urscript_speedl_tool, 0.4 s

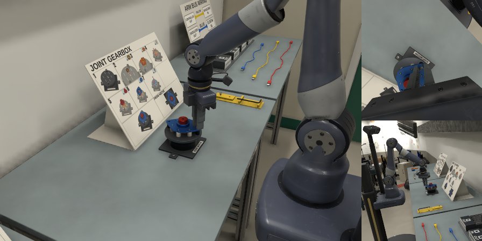R 54 489 809, 0 100 0, 49 0 -87, 14. Base. Camera 584, 0 51 86, 100 0 0

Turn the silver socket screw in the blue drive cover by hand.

speedl(in_tool([0.000, 0.001, 0.002, 0.00, 0.00, -2.10]), a=5)
rq_move(223)
set_base([0.000, 0.000, 0.000])
